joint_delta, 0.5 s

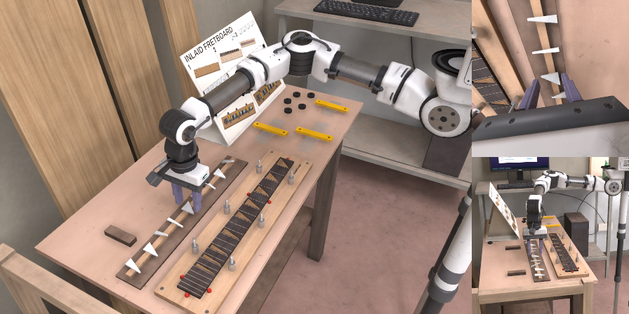R joints 2 99 -102 83 -80 79 -16, 698 366 41, 0 0 -100, 99 10 0, 43. Torso joints 618. Base. Camera 175 887 753, 46 -64 -62, -82 -57 -2

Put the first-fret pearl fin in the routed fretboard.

R498491492499492491506500
